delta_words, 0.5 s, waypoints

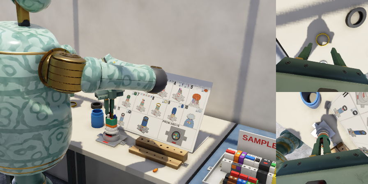R -111 624 1336, 0 100 1, 89 -1 45, 9. L -347 672 1678, -1 100 0, 53 1 -84, 64. Base. Camera 748, 1 37 93, 100 -2 0

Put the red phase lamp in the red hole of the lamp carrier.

R down 6 tipaway 0 close 3 L left 1 B500500500
